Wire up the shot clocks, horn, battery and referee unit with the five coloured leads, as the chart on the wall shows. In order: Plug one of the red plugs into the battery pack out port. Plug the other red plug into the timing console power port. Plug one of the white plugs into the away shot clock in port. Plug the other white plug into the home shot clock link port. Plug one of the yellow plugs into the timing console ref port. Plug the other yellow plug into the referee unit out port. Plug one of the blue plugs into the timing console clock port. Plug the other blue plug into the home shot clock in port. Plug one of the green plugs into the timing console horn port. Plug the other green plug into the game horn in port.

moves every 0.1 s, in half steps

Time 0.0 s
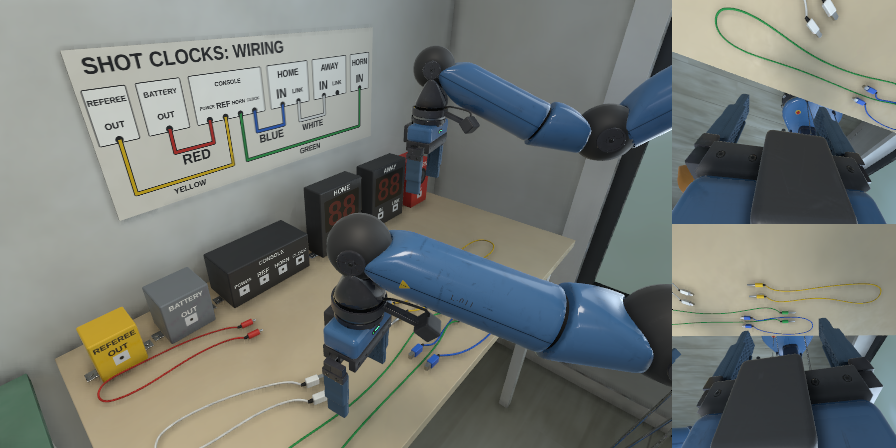C529 R544576442500600500556500583094e616543418 L504611343500600500556500583094e580564319

hold
B501501500
B504503498
L500500500 B507506497
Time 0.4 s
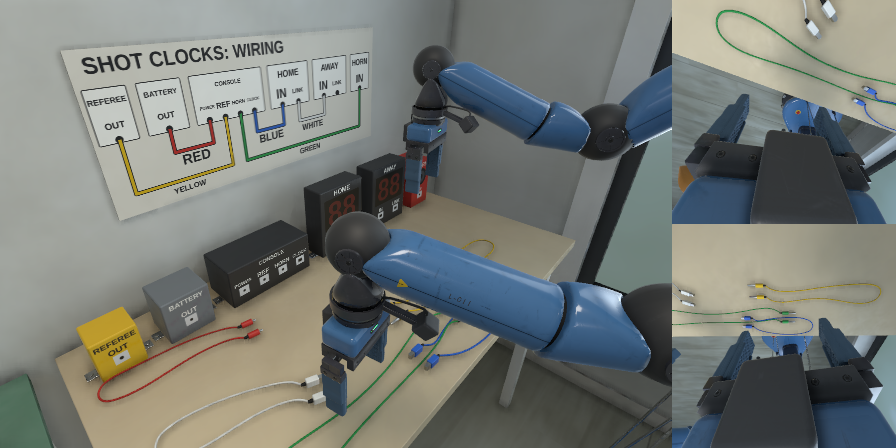C529 R543576442500600500557500582094e615543418 L503610344500600500557500582094e579564319

B511509495
B515512494
B518514493
B520516491
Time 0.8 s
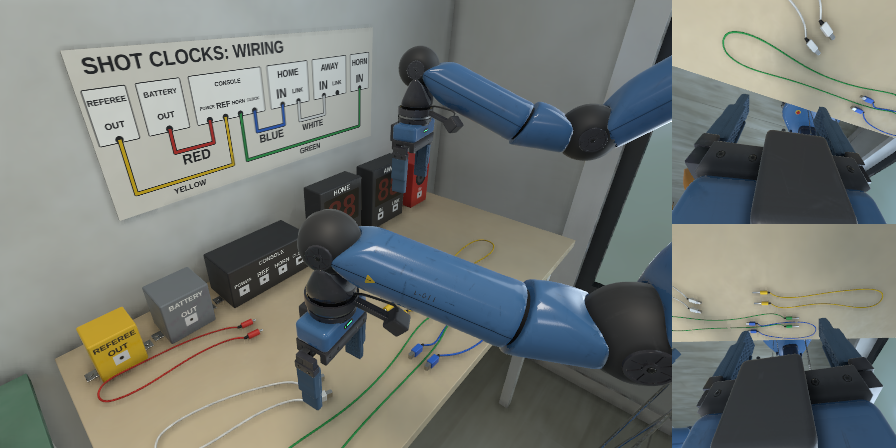C529 R536577444500600500558500581094e608543418 L494611346500600500558500581094e570564320

B523519490
B526521489
B528522488
B530523487
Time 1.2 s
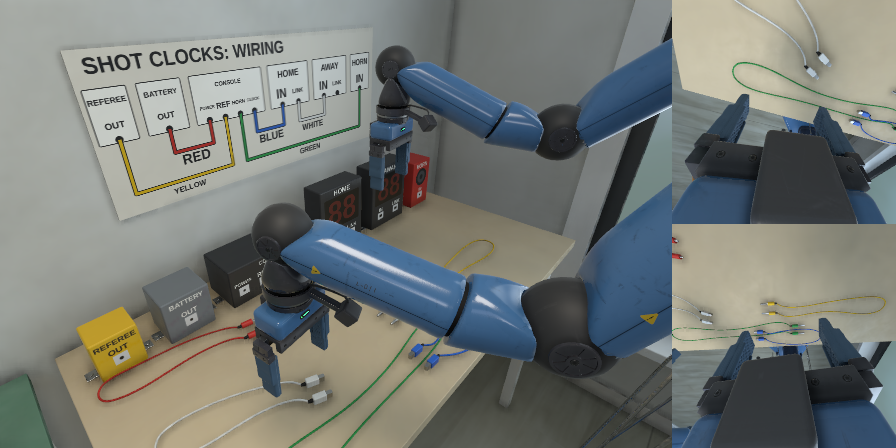C529 R524576448500600500561500579094e596543419 L479611351500600500561500579094e555564323

B531525487
B532525487
B532525486
R502498499 B532526486
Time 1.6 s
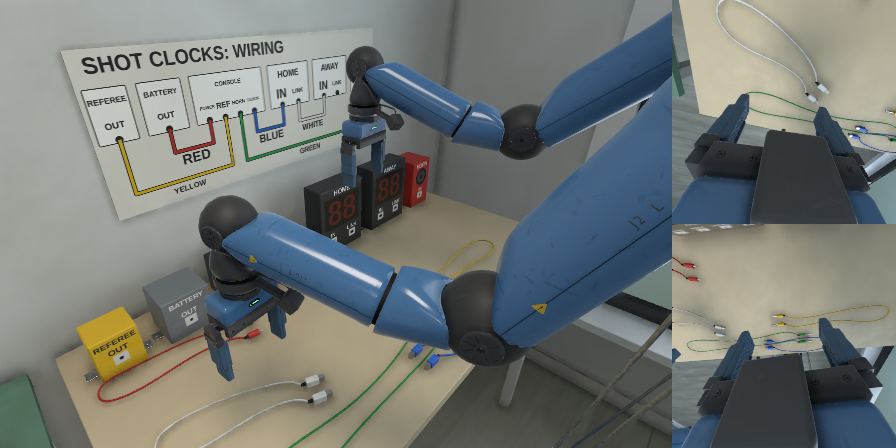C529 R511577453500600500565500576094e582543421 L461611358500600500564500576094e537564326

B532526487
B531524487
B530523487
B528522488
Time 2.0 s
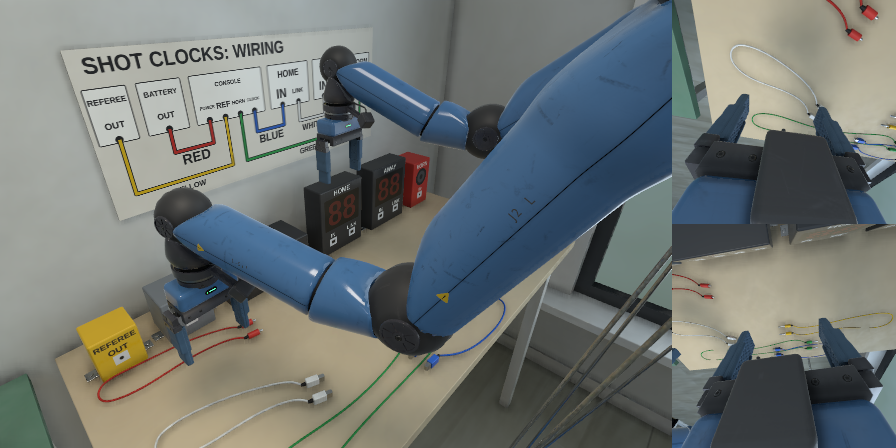C529 R498576458500600500568500574094e567543423 L444611365500600500567500574094e518564331

B526521489
B523519490
B521517491
B518515492
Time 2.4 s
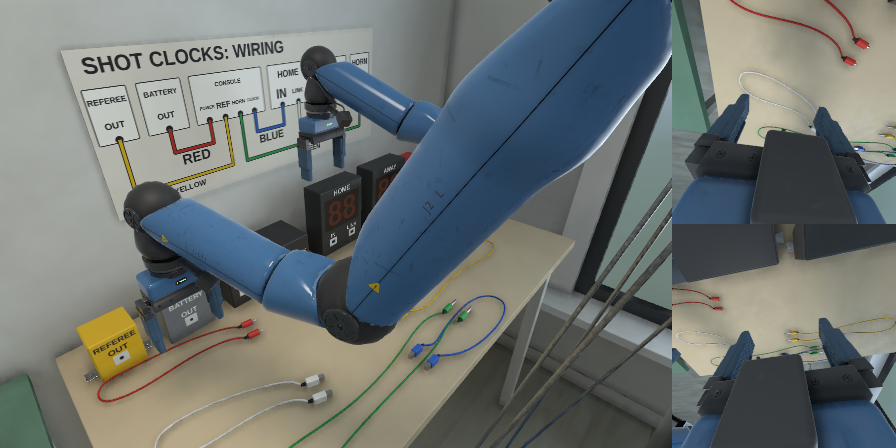C529 R488577462500600500570500572094e556543425 L432611371500600500570500572094e504564334

B515512494
B511509495
B508506497
B505504498
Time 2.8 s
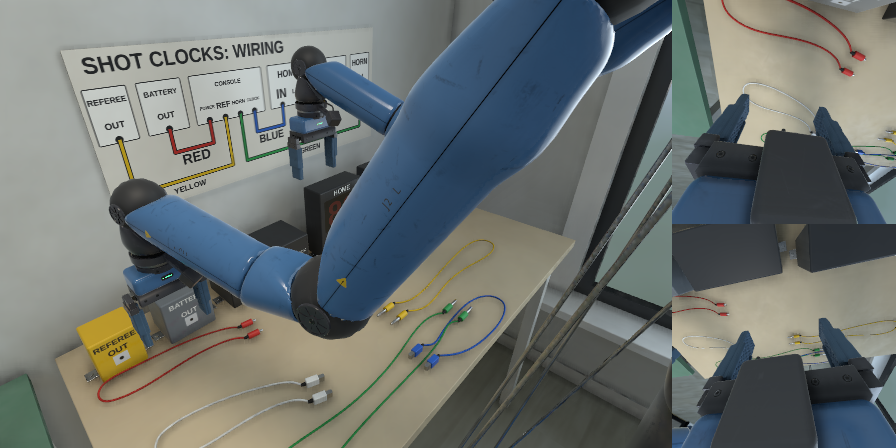C529 R484577464500600500571500571094e551543426 L427611374500600500571500571094e497564336

hold
hold
hold
hold
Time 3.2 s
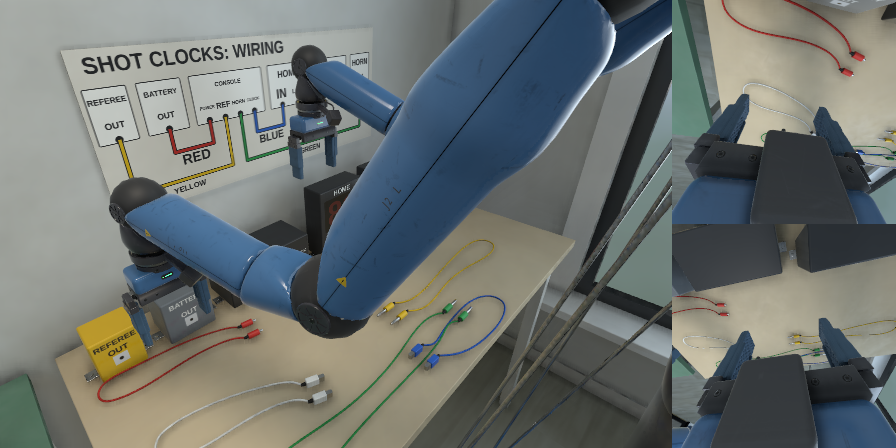C529 R484576464500600500571500571094e550543426 L427611374500600500571500571094e497564337

hold
hold
R500504500 L500504500
R500514500e500514500 L500514500e500514500
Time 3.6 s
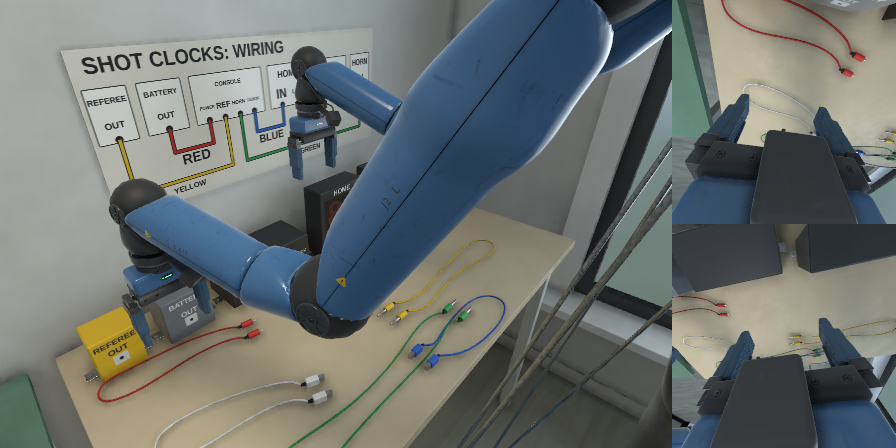C529 R484577464500600500571500571094e550543426 L427612374500600500571500571094e497564336

R502528499e500532500 L502528499e500532500
R502542499e500542500 L500542500e500542500
R500552500e502544499 L500552500e502542499
R498548501e502542499 L500548500e502540499
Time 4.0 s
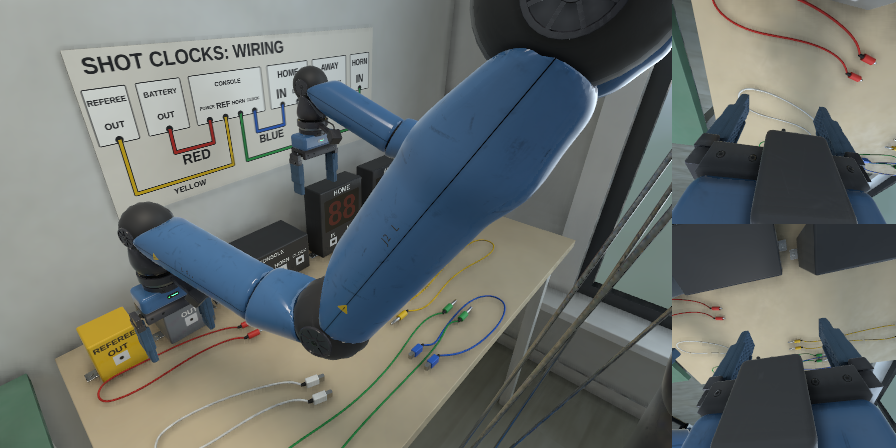C529 R484588464500600500571500571094e551552426 L427622374500600500571500571094e497572336

R500540500e500540500 L500540500e500540500
R500536500e500540500 L500536500e500540500
R502536499e500540500 L500536500e500540500
R502528499e498538501 L500528500e498540501
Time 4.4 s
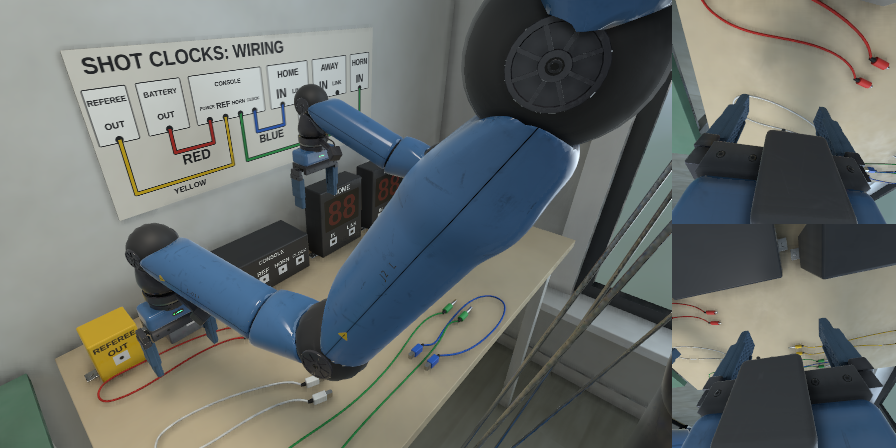C529 R484596464500600500571500571094e551561426 L427630374500600500571500571094e497581336

R500514500e498524501 L500514500e498526501
hold
hold
hold
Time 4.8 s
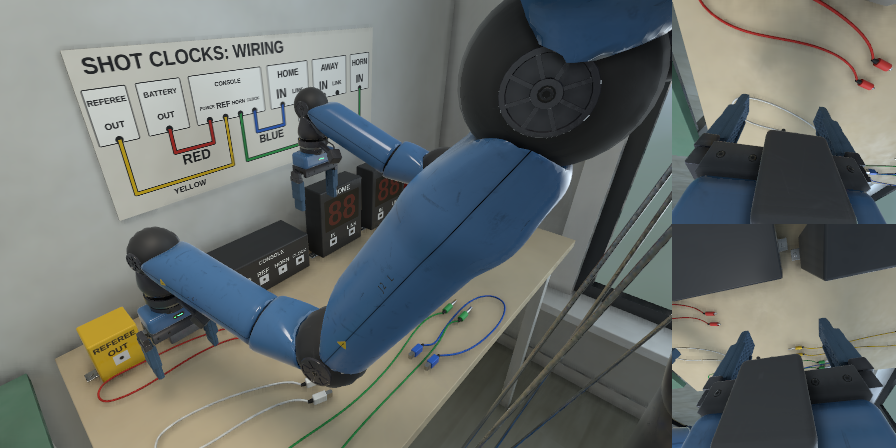C529 R484597464500600500571500571094e550564426 L427631374500600500571500571094e497584337

hold
L504498505500508500495
L508496510503520501480
L511494522503534503500
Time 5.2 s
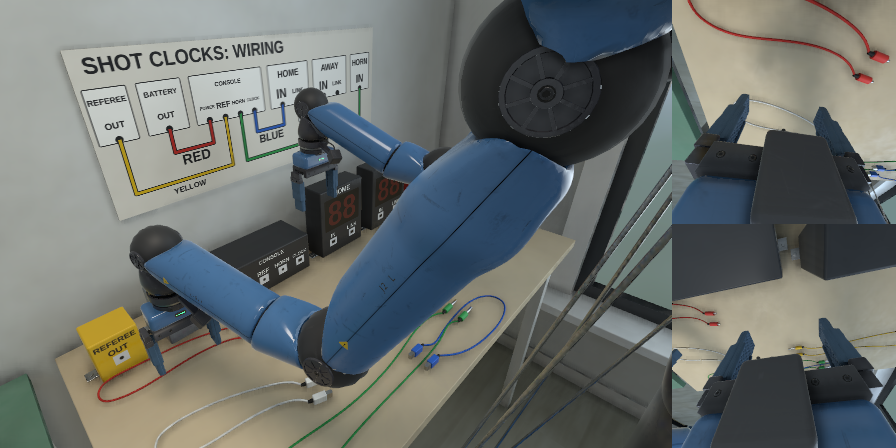C529 R484597464500600500571500571094e550564426 L428631376499600501578500563094e497584337

L516492530505548503463
L518490536507558502500
L521490537508560504468
L521494537508560504500
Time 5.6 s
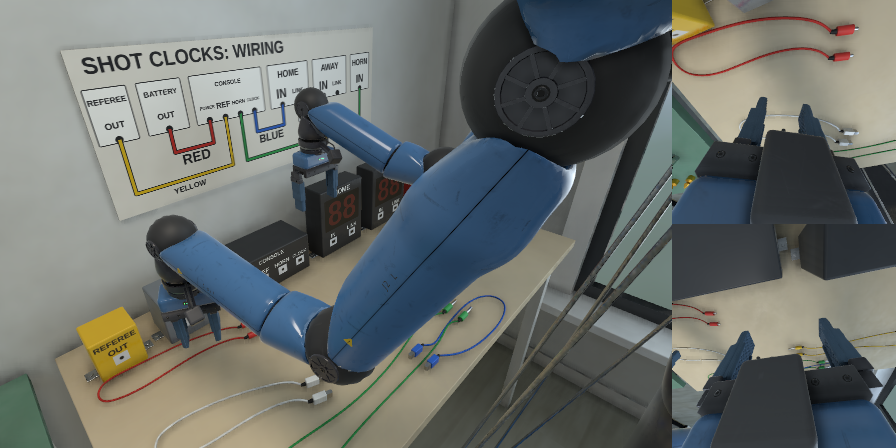C529 R484597464500600500571500571094e550564426 L432629384498600506597500523044e499585338

L521498539507562502488
L521504539506562500500
L521508537508562498496
L521514537508562498500
